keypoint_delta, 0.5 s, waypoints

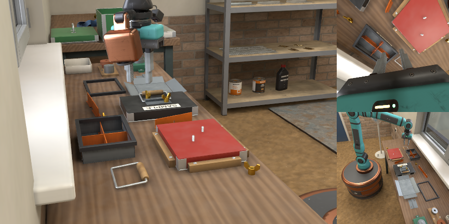R -71 245 927, 0 100 0, 95 0 -30, 36. Camera 421, 0 34 94, 100 1 0

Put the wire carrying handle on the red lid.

R511604350497500473500500528
